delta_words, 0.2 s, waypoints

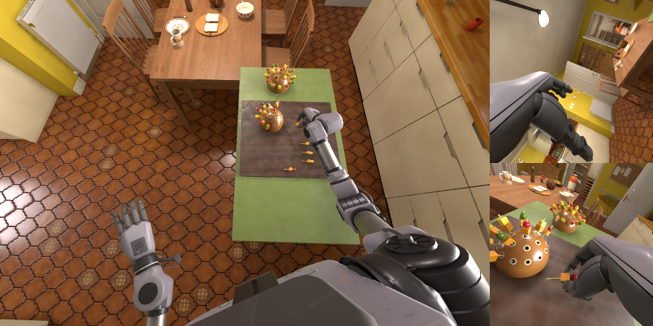R 278 729 456, -22 97 5, 11 -3 99, 2, tips 14 34 124, 21 56 125, 5 45 63, -12 43 56, -28 40 51. L -355 580 -4, -63 60 49, -1 62 -78, 96, tips 15 12 123, 26 -105 124, 5 -106 125, -16 -106 122, -40 -102 103. Base. Camera 840, 0 95 31, 100 0 0

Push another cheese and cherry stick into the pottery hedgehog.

R left 31 down 5 away 90 tipaway 3 ccw 15 tipright 9 close 2t505525490i498477488m500500500r500499500l500499501 L down 1 tipaway 0m500500500 B500500500
